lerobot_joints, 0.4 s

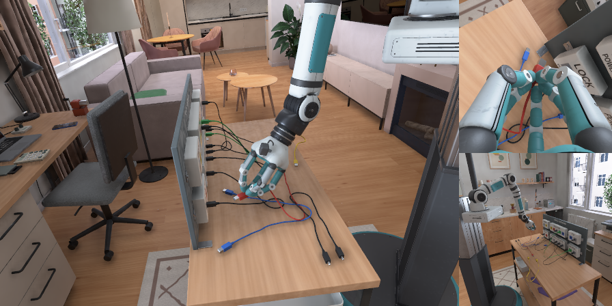R joints -54 62 107 1 -29 107, 419 499 968, 39 52 -76, 63 -75 -19, 10, tips 0 -13 145, 11 -4 145, 7 10 145, -7 13 146, -13 -5 145. Torso joints 943. Base. Camera 146 1029 1410, 45 -75 -48, -88 -47 -9
{"j1.pos": -54.5, "j2.pos": 61.7, "j3.pos": 106.7, "j4.pos": 1.5, "j5.pos": -29.0, "j6.pos": 107.0, "grip.pos": 7, "thumb_x.pos": 0.0, "thumb_y.pos": -12.6, "thumb_z.pos": 145.3, "index_x.pos": 11.4, "index_y.pos": -4.0, "index_z.pos": 145.1, "middle_x.pos": 7.1, "middle_y.pos": 9.8, "middle_z.pos": 145.3, "ring_x.pos": -7.5, "ring_y.pos": 12.8, "ring_z.pos": 145.7, "little_x.pos": -12.5, "little_y.pos": -5.1, "little_z.pos": 145.3, "t1.pos": 943.2, "forward.pos": 0.0, "left.pos": 0.0, "turn_left.pos": 0.0}

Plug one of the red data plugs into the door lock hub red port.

{"j1.pos": -49.3, "j2.pos": 66.5, "j3.pos": 105.7, "j4.pos": 14.1, "j5.pos": -35.6, "j6.pos": 105.0, "grip.pos": 5, "thumb_x.pos": 0.0, "thumb_y.pos": -12.1, "thumb_z.pos": 145.1, "index_x.pos": 11.3, "index_y.pos": -3.9, "index_z.pos": 144.3, "middle_x.pos": 6.8, "middle_y.pos": 9.2, "middle_z.pos": 144.2, "ring_x.pos": -7.6, "ring_y.pos": 10.9, "ring_z.pos": 144.2, "little_x.pos": -11.1, "little_y.pos": -3.4, "little_z.pos": 144.1, "t1.pos": 943.1, "forward.pos": 0.1, "left.pos": -0.1, "turn_left.pos": 0.0}
